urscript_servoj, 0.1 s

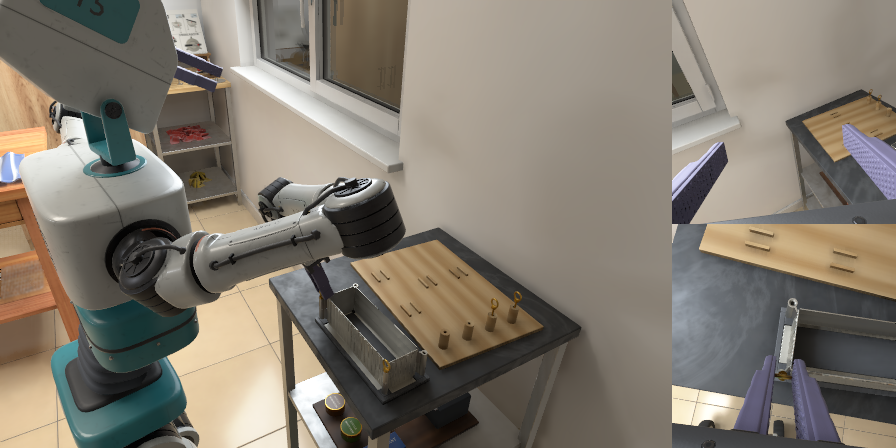R joints 123 44 -119 138 -99 72 99, 384 -174 94, 35 -4 -94, -12 -99 0, 19. L joints 98 82 -31 126 -71 80 25, 376 251 464, 78 -46 -42, -51 -86 -1, 128. Torso joints 392. Base. Camera -84 -820 719, 53 68 -50, 79 -61 0
servoj([2.1440, 0.7664, -2.0834, 2.4029, -1.7319, 1.2558, 1.7362]) # right
rq_move(218) # right
servoj([1.7178, 1.4383, -0.5453, 2.2016, -1.2345, 1.3961, 0.4413]) # left
rq_move(0) # left
set_torso([0.392])
set_base([0.000, 0.000, 0.0000])

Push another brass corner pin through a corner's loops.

servoj([2.1436, 0.7664, -2.0830, 2.4018, -1.7307, 1.2559, 1.7348]) # right
rq_move(186) # right
servoj([1.7184, 1.4372, -0.5453, 2.2009, -1.2348, 1.3968, 0.4415]) # left
